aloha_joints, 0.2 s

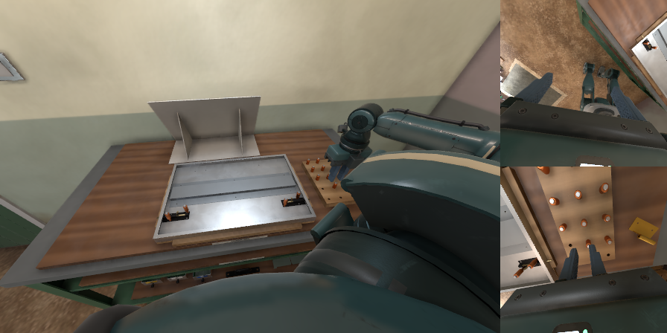R joints 93 119 -97 121 86 -86 32, 217 -519 90, 0 0 -100, -50 -87 0, 21. L joints 150 55 -113 110 -49 105 -126, 333 249 372, 0 0 -100, 0 -100 0, 110. Torso joints 391. Base. Head -39 42. Camera 94 -53 486, 58 -47 -67, -63 -78 0
[2.618, 0.959, -1.965, 1.928, -0.863, 1.832, -2.196, 1.00, 1.617, 2.079, -1.694, 2.110, 1.508, -1.508, 0.555, 0.19, 0.391, 0.000, 0.000, 0.000, -0.680, 0.731]

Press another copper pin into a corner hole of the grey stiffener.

[2.617, 0.958, -1.965, 1.927, -0.863, 1.832, -2.197, 1.00, 1.595, 2.091, -1.749, 2.085, 1.479, -1.439, 0.540, 0.19, 0.391, 0.000, 0.000, 0.000, -0.678, 0.729]
